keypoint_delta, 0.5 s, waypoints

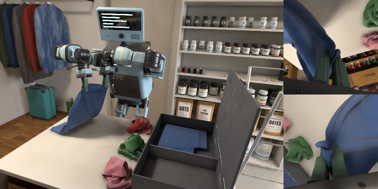R -322 368 1045, 11 95 -28, -69 28 66, 7. L -226 369 1134, -10 87 -48, 70 -28 -66, 7. Base. Camera 1467, 1 35 94, 100 -4 0

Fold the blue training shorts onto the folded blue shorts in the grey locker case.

R457439513502493485513495482 L469437500499496493510497489
